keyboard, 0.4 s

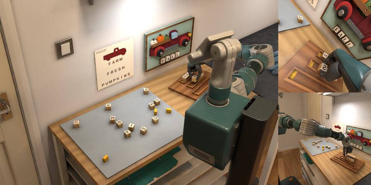R 315 1153 1690, 8 99 -5, -79 10 60, 12, tips 15 27 124, 15 63 125, 7 45 62, -10 43 56, -22 42 51. Base. Camera 1220, 0 60 80, 100 0 0

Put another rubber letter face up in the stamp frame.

> f3 x12
